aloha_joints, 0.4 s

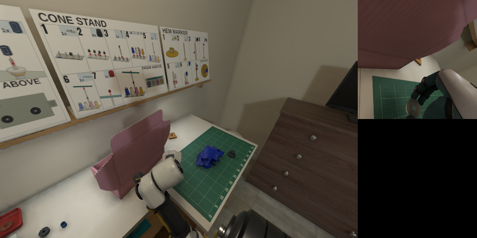R joints 5 9 138 -32 -102 20, 357 -367 101, 0 -33 -95, 77 -60 21, 25, tips 15 27 124, 23 68 125, 6 66 125, -10 43 56, -22 41 51. Torso joints 278. Base. Head -48 28. Camera 97 -72 599, 54 -66 -52, -74 -66 7
[0.086, 0.154, 2.403, -0.560, -1.783, 0.344, 0.26, 0.015, 0.027, 0.124, 0.023, 0.068, 0.125, 0.006, 0.066, 0.125, -0.010, 0.043, 0.056, -0.022, 0.041, 0.051, 0.278, 0.000, 0.000, 0.000, -0.844, 0.487]

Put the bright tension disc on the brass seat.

[0.088, 0.131, 2.410, -0.584, -1.780, 0.326, 0.10, 0.016, 0.036, 0.122, 0.023, 0.064, 0.124, 0.006, 0.062, 0.124, -0.011, 0.043, 0.057, -0.022, 0.041, 0.051, 0.278, -0.033, 0.032, 0.105, -0.842, 0.486]
